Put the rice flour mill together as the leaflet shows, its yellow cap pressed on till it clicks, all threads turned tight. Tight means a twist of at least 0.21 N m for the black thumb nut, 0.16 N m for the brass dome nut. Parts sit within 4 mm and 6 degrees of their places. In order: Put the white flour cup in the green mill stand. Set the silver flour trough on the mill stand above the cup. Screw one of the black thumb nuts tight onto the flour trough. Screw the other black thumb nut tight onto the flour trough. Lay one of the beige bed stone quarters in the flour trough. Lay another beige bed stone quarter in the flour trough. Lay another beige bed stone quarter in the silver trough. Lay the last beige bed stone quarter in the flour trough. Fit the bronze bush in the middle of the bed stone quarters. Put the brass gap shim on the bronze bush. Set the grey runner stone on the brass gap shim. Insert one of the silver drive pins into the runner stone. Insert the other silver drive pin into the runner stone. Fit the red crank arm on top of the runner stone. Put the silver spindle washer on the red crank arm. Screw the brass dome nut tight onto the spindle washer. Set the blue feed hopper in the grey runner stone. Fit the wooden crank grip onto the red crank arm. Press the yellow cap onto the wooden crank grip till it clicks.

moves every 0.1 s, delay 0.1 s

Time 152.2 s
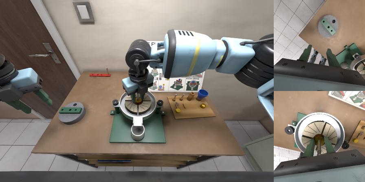C547 R499591320500600502586499551032e575530301 L415573298500600499585501552050e359528247 E500547

hold
R500500500500500500500
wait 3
R500500501500500500512
hold
hold
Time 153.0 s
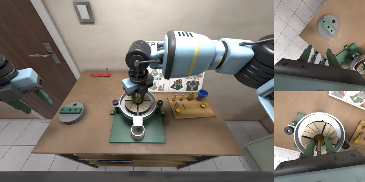C547 R499591320500600502586499551038e575530301 L415573298500600499585501552050e359528246 E500547

hold
R500500499
hold
hold
R500490500 L500504504500512500500
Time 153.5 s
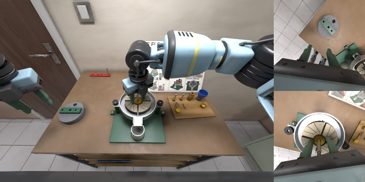C547 R499591320500600502586499551044e575530301 L415573298500600499585501552050e359528246 E500547

R501478500 L500508508500524500500
R503466499 L499511510500531500500
R506459498 L499512511500533500500
R513459496 L499512511500534500500
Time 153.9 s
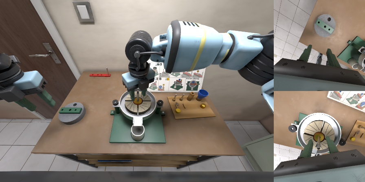C547 R500583320500600502586499551044e576526300 L414576301500600499597501525050e359529248 E500547

R520462494500501500500 L499512512500534500500e502501506
R529471492500508500500 L499512512500534500500e503498506
R538479489499516499500 L500511511500534500500
R548490487499522499500 L500511511500534500500
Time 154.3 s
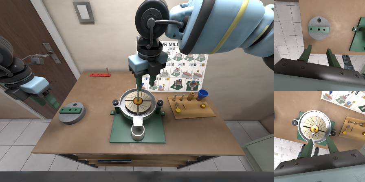C547 R508567317500600502589499546044e584518296 L414581306500600499597500474050e360529251 E500547

R556497485500525500500e552498476 L499512511500534500500
R560503484500525500500e555502471 L499512511500534500500
R560505483499523500500e552504467 L500511511500534500497
R560506483499522500500 L500512511500534499500
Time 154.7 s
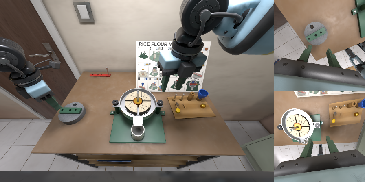C547 R531564311500600502599499513044e605517286 L413586310500600499572499430050e361530254 E500547

R560506484499522499500 L499512511500535499500
R560507484499522499500 L499511510500535500500
R560506484500521499500 L499510510501533500500
R559505484500521500500 L500511508501525500500
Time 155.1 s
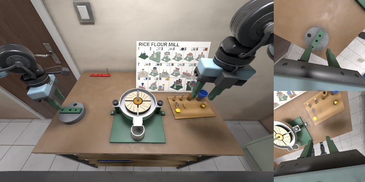C547 R558567305501600501598499479044e626523269 L413592315500600498527498404047e363532258 E500547

R555505485499520500500 L500512505500516500500
R543507489499516499500 L499511504500508500500
R527509493500510499500 L499508502500503500500
R514508497500505499500 L499505501
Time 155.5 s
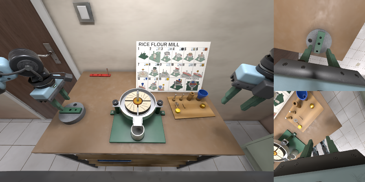C547 R581570299501600500588499452044e639531250 L413596318500600499501499400047e363534260 E500547

R505507499 L500502500
hold
hold
hold
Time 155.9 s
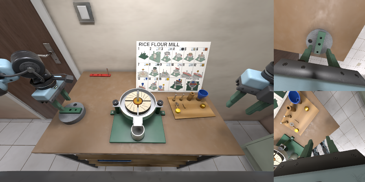C547 R585573297502600500586499448044e640534246 L413598318500600499500499400047e364535260 E500547

hold
hold
L500507500e501498502
Re500498499 L500516500
L499522499
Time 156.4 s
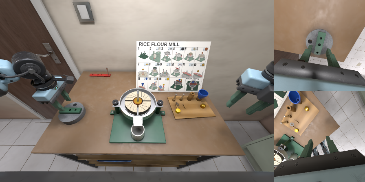C547 R585572297502600500586498448044e640533246 L413599318500600499500499400047e364534260 E500547

L499525500
L500524499
L500518500
L500512500
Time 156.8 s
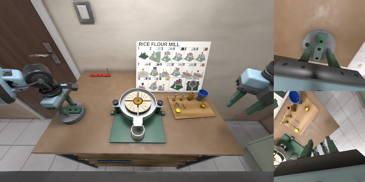C547 R585572297502600500586499449044e640533246 L413610318500600499500499400047e364537261 E500547

L500507500
hold
hold
hold
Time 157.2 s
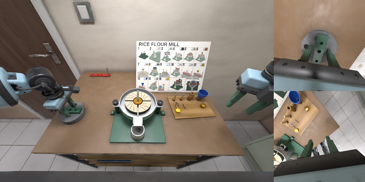C547 R585572297502600500586499449044e640533246 L413612318500600499500499400047e364538262 E500547

L500500500500499500474
hold
L500500500500500500500
hold
hold
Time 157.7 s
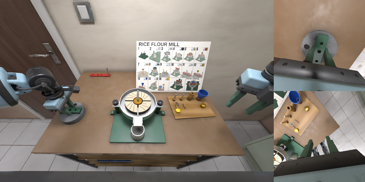C547 R585572297502600500586499449044e640533246 L413612318500600499501499400030e364538262 E500547

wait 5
L500490500
L500479500
L502465501
L505456500
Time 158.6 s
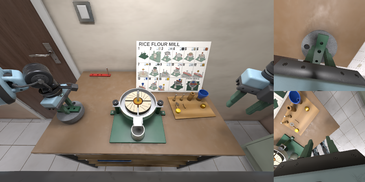C547 R585572297502600500586498449044e641533246 L413607317500600498501498400030e364537261 E500547

L511454501
L518458501e507483508
L528463501e513479513
L538466501
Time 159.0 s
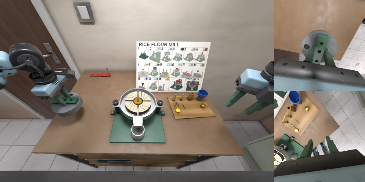C547 R585573298502600500586499448044e640533246 L419590318500600499501499400030e365532262 E500547

L547471500
L553472501
L554477501
L554477501e536479527
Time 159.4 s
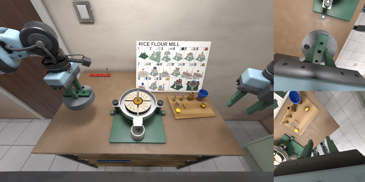C547 R585572297502600500586498449044e640533246 L439578318500600499501499400030e375523272 E500547

L555477501e538480525
L555476501e543480524
L555476500e544482521
L555475500e547482518
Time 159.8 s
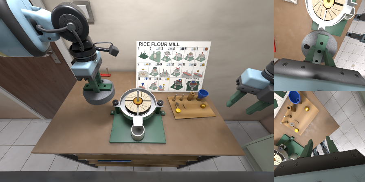C547 R585572297502600500586498448044e640533246 L463569319500600499501499400030e392515284 E500547

L555477500e548484515
L554477501e549485512
L552480501e547489509
L548485500e545491506
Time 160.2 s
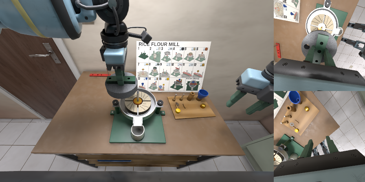C547 R585572297502600500586498448044e640533246 L487560320500600499500499400030e413508291 E500547

L533499500
L517509500
L504512500
L500507500
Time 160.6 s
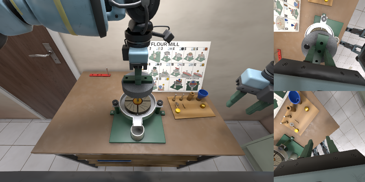C547 R585572297502600500586499449044e640533246 L500561320500600499500499400030e427507294 E500547

hold
hold
hold
L499497500
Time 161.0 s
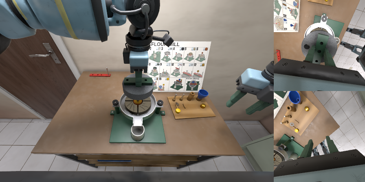C547 R585572297502600500586499449044e640533246 L500563320500600499500499400030e427508294 E500547

hold
hold
hold
L500503499
L500508498
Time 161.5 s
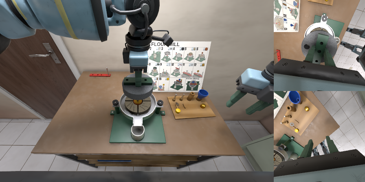C547 R585572297502600500586499449044e640533246 L499563320500600499500499400030e427508294 E500547

L500506499
hold
L501497499
hold
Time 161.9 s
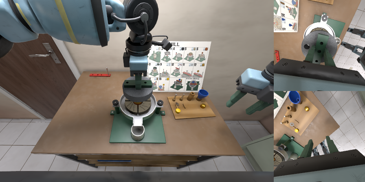C547 R585572297502600500586499449044e640533246 L499566320500600499501499400030e427510295 E500547

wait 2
L500497500
hold
L500499500
L500501500
L500502500
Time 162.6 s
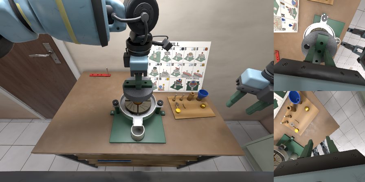C547 R585572297502600500586499449044e640533246 L500566320500600499500499400030e427510295 E500547

L500503499
L500503499
L500502499
L500502500
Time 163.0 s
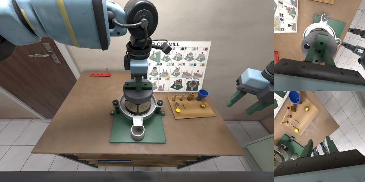C547 R585572297502600500586499449044e640533246 L500569320500600499500499400030e427511295 E500547

L500502500
L500497500
hold
hold
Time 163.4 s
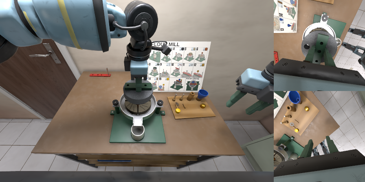C547 R585572297502600500586499449044e640533246 L500569320500600499500499400030e427512296 E500547

hold
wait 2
L498498500
L498499500
L499499499
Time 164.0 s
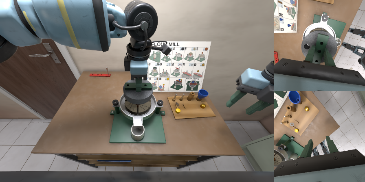C547 R585572297502600500586499449044e640533246 L500569320500600499500499400030e427512295 E500547

L500498498500500501500
L501497498
L502497499
L502496500
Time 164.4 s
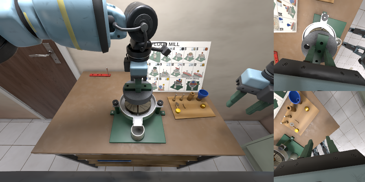C547 R585572297502600500586499449044e640533246 L499570319499600499500499400030e427512295 E500547

L502497501
L500497502
hold
L499497500
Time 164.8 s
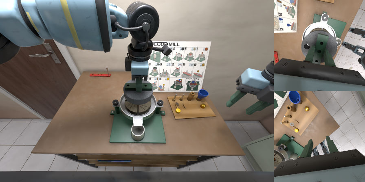C547 R585572297502600500586499448044e640533246 L500570320499600499500499400030e428512296 E500547

L499497499
hold
hold
hold
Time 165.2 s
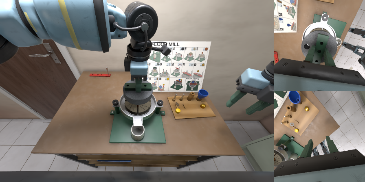C547 R585572297502600500586499449044e640533246 L500570320499600499500499400030e427512296 E500547

L500505499
L500513499
L500517500
L500516500
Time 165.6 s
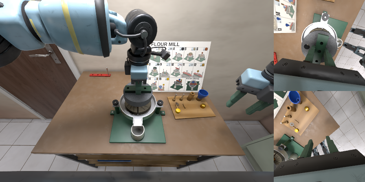C547 R585572297502600500586499449044e640533246 L500574320499600499501499400030e427513296 E500547

L500515499
L500513499
L500508499
L500504499
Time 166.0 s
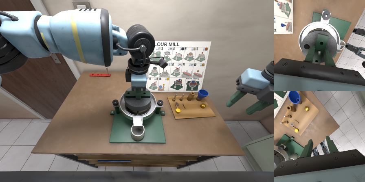C547 R585572297502600500586499449044e640533246 L500582320499600499500499400030e427517298 E500547

hold
L500498500
hold
hold
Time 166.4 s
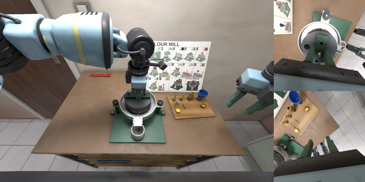C547 R585572297502600500586499449044e640533246 L500583320499600499500499400030e427518298 E500547

L500500499500500500514
hold
hold
hold
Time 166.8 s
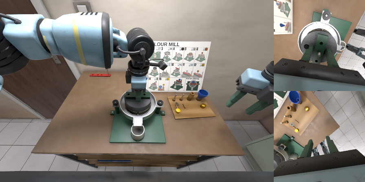C547 R585572297502600500586499449044e640533246 L500583320499600499500499400044e427518298 E500547

hold
hold
R493504510500493500497 L500489500
R485509521500484500494 L499479499500499500500
R478514531500477500500 L491476498500494500500
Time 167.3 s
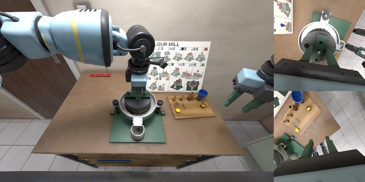C547 R583574300502600500589498455038e640533248 L500580320499600499500499400044e427518298 E500547

R473517538500472500496 L480480496500487500500e481484491
R470518542500469500500 L467487493500478500500e469485488
R469518542500467500496 L456493490500470500500e458487484
R469518543501467500500 L450498488500466500500
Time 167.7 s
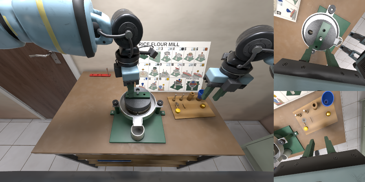C547 R571581317502600500600498496030e631531264 L489573317499600499526500403044e419511294 E500547

R470518543501468500497 L450497487500466500500
R471518542500469501500e467503534 L450498487500466500500
R473517538500471501500 L451498488500466500500
R480515528501478500500 L451498487500466500500
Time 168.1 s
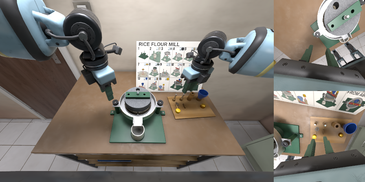C547 R558589334501600499590499543027e617533281 L467572311500600500570500429044e398508285 E500547

R488512517501487500500 L451497487499466501500e461500469
R495509508501494500500 L451497487499466501500e462502466
R499507503 L451497488500466500500e462512466
L450498488500466500500e462521466
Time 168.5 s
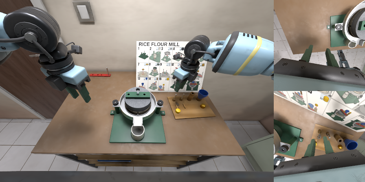C547 R553595341502600500581498558027e609535288 L446571306500600499596500473044e380509271 E500547

L450498488500467501500e465526467
L450498488500466501500e469526465
L452498488500467501500e473525464
L463501491500474501500e482518472
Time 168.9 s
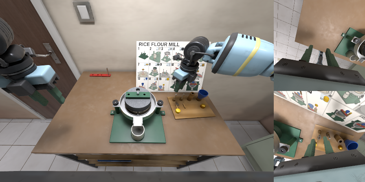C547 R553595341502600500581498558027e609535288 L424570300500600500597500523044e365520256 E500547

L475504494499482500500
L487506497499491500500
L496506499
L500504500
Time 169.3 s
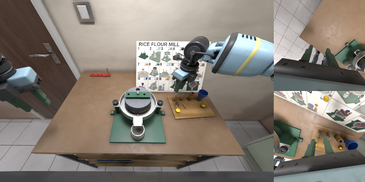C547 R553595341502600500581498558027e609535288 L415572298500600499589500545044e359526246 E500547

hold
hold
R500500500
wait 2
R501507500500500501500
R501515501
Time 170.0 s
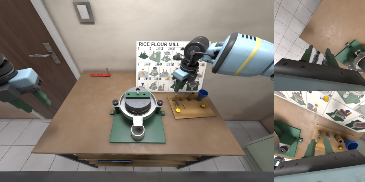C547 R553595341502600500581498558027e609535288 L415572298500600499590501544044e359527246 E500547

R501522501
R501524501
R501521500
R500516500
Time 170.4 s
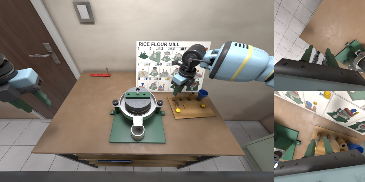C547 R553604341501600500581499558027e610540288 L415572298500600499590501544044e359527246 E500547

R500511500
R500506500
hold
R500501500
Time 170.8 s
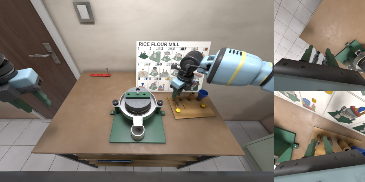C547 R554609341501600500581499558027e609542288 L415572298500600499590501544044e359527246 E500547

hold
hold
R500500500500500500479
hold
hold
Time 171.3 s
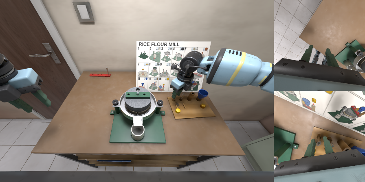C547 R554609341501600500581499558023e609542288 L415572298500600499590501544044e359527246 E500547

hold
hold
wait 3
R500488500
R499476500
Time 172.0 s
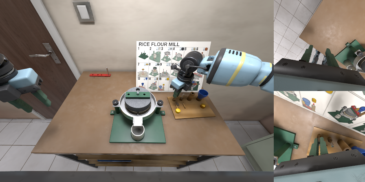C547 R554609341501600500581499558007e609542288 L415572298500600499590501544044e359527246 E500547

R495465498
R490461495500499500500
R479459490500495500500e492479503
R467463485500490500500e486478506
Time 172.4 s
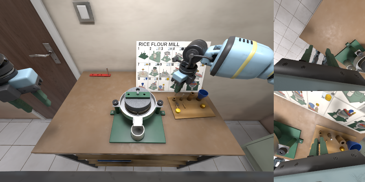C547 R551595340501600501581499558007e609536288 L415572298500600499590501544044e359527246 E500547

R457465481500487500500
R453466479500487499500
R451466477500487499500
R452467477499487500500
